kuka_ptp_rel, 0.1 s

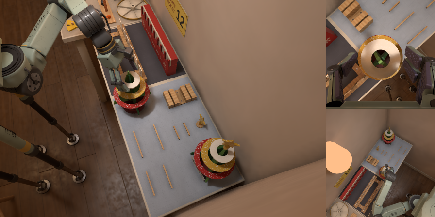R joints -57 97 55 131 76 91 -38, 599 -107 200, 32 -28 -91, -65 -76 0, 94. Torso joints 575. Base. Camera 533 -574 859, 19 41 -89, 94 -34 4

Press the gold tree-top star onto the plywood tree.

PTP_REL {A1 0.50, A2 0.53, A3 -0.56, A4 -1.30, A5 -0.69, A6 0.43, A7 0.87}
